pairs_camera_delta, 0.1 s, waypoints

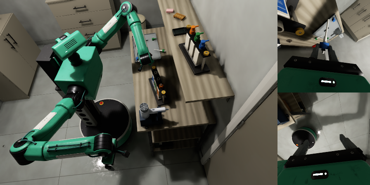R -126 331 907, 10 56 83, -11 83 -55, 110. L 70 -276 1390, 11 -25 96, -74 -66 -9, 32. Base. Camera 1250, -10 -56 -82

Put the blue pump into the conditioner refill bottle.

R: position x=+0 y=-1 z=+0 rotation rx=+0.0 ry=+0.1 rz=+0.0 | L: position x=+6 y=+17 z=-51 rotation rx=+2.2 ry=+9.4 rz=-14.1 grip=-6 | base forward=+0 left=-1 turn_left=+0.0
